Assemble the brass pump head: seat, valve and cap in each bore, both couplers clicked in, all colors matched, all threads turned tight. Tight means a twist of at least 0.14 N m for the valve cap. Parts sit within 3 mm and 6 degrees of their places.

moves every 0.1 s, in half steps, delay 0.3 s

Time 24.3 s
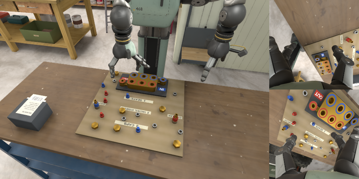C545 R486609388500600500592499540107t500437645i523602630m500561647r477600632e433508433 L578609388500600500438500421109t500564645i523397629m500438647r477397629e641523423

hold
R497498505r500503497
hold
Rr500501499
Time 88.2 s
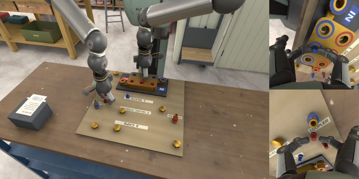C545 R459646379498600503426496567024t500478628i523601631m500520631r477603629e419540427 L508639416500600504512504401007t500514628i523423645m500490630r477421645e571536389

Lm500499500
Rm500495500 Lt500501500
Rt500503500m500495500 Lt500501500m500499500
Rm500495500 Lt500501500i500498499m500498500r500498499
Rt500503500m500495500 Lt500505500i500497499m500494500r500497499
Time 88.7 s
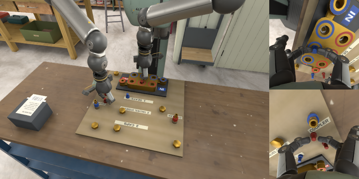C545 R459646379498600503426496567016t500482628i523600632m500516631r477603629e419540427 L508639416500600504512504401010t500516629i523423645m500489631r477421645e571536389

Rt500504500m500495500 Lt500507500i500486493m500491499r500487493
Rt500499500m500499499 Lt500506500i500483491m500493500r500487492
Rt500501498i500501499m500496497r500497502 Lt500502500i500484490m500496500r500489493
Rt500503497i500498502m500493495r500494505 Li500488491r500495496
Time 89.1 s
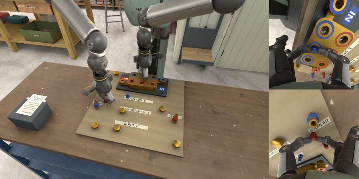C545 R459646379498600503426496567009t500484629i523600632m500511631r477603629e419540427 L508639416500600504512504401015t500518629i523421644m500485631r477418644e571536389

Ri500494505r500494505 Li500492494r500489491
Rt500505498i500493505r500494505 L500496502i500494495
Ri500493505r500494505 L500490502r500490492
Ri500495504m500493497r500493505 L502476502498498500500
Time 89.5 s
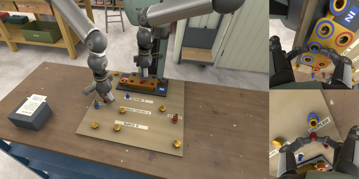C545 R459646379498600503426496567007t500485628i523598633m500510630r477599632e419540427 L508639416500600504512504401024t500522628i523402633m500480630r477407638e571536389

Ri500494504r500493504 L504458499i500498498
R503486504i500494504r500493504e506488499 L515442485500486502500
R505464505i500497502r500493504 L533432461500464500500
R516442511498504500500i500498501r500493504 L550436443500446500500e577450518
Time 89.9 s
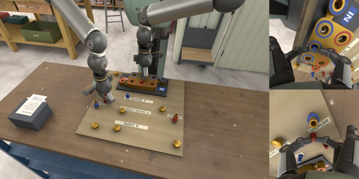C545 R459646379498600503426496567007t500485628i523591639m500510630r477592638e419540427 L509636415500600503512503401024t500521628i523399631m500480630r477398630e572533390

R531426525500508500500r500493504 L560450431502438500500e582452523
R549424543500510500500r500493503 L565464424500432500500e581476521
R564438557500512500500i500498501 L564478422500430500500e574498516
R575458563500516500500 L564488422500432500500
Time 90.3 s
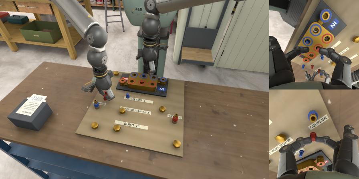C545 R461638380498600502427497569007t500485628i523586642m500510630r477584642e418532429 L516623406499600503541503409024t500521628i523399631m500480630r477397629e588523394

R580474566502518500500e537470491 L565494424500432500500e554500516
R576492565502516500500i500497501e542474488 L560502429500436498500e540494515
R569504560500514500500 L555508434500442498500e530504508
R550518545502510500500 L540518452500454500500e521516502
